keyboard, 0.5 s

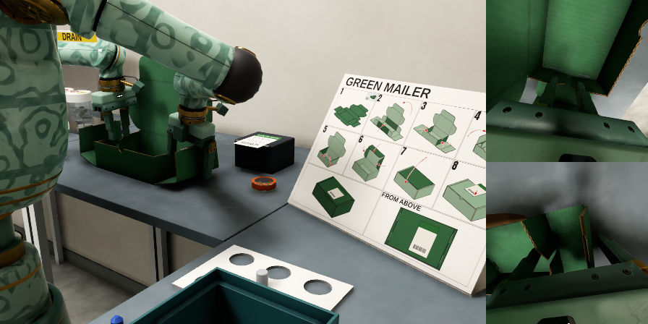R -134 356 1107, -11 98 16, 77 19 -61, 110. L -340 315 1262, 4 100 5, -62 6 -78, 35. Base. Camera 392, 0 30 95, 100 1 0

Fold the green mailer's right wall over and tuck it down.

R> a12 r33 w9 i10 j9 L> z2
